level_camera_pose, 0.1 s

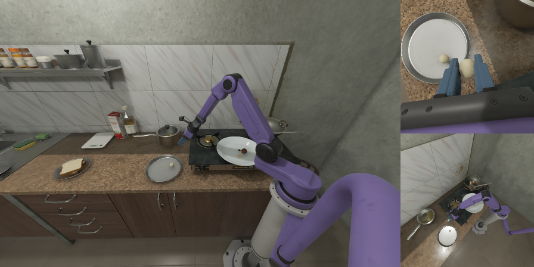R -121 497 689, -58 81 11, 20 1 98, 25. Camera 1448, 0 53 85, 100 0 0
R470624422442581511520501598025

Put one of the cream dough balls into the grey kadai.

R481619427444581516529500596025
